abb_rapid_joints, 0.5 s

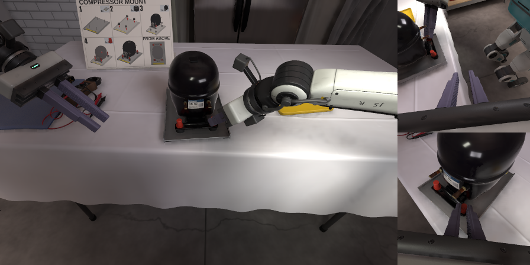R joints 97 34 -102 101 -108 43 33, 583 -20 814, 49 46 -74, 68 -73 0, 14. L joints 79 59 -64 77 -56 96 -75, 479 262 882, -11 -68 -72, -99 16 0, 25. Torso joints 196. Base. Head 3 44. Camera 149 5 1170, 73 4 -69, 6 -100 0
T_ROB_R: MoveAbsJ [96.9,34.2,-101.8,100.5,-107.6,43.3,33.1], vmax, fine, tool0;
T_ROB_R: g_MoveTo 14.2;
T_ROB_L: MoveAbsJ [78.6,59.0,-63.7,77.1,-55.8,96.0,-75.3], vmax, fine, tool0;
T_ROB_L: g_MoveTo 25.4;
Set_torso [195.6];
Set_base [0.0,0.0,0.0];
Set_head [3.3,43.5];

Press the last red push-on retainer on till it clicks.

T_ROB_R: MoveAbsJ [98.0,33.2,-101.2,99.4,-104.1,46.2,31.3], vmax, fine, tool0;
T_ROB_R: g_MoveTo 0.2;
T_ROB_L: MoveAbsJ [78.7,59.0,-63.7,77.2,-55.8,96.1,-75.2], vmax, fine, tool0;
